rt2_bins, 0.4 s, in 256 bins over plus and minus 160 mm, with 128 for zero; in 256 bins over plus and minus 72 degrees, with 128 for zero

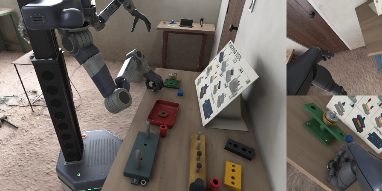R 444 -93 821, 0 0 -100, 96 -27 0, 8, tips 18 30 106, 18 62 108, 6 44 70, -10 40 63, -21 40 56. L 425 337 1052, 0 0 -100, -100 0 0, 96, tips 15 12 123, 21 -106 124, 4 -106 125, -13 -107 122, -28 -104 102. Base. Camera 227 -1031 1425, 13 82 -55, 99 -15 0

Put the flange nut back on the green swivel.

0 130 129 158 128 128 145 255 129 129 127 129 127 128 128 128 126 128 128 126 128 128 127 128 128 128 128 128 128 0 128 128 128 128 128 128 128 128 128 128 128 128 128 128 128 128 128 128
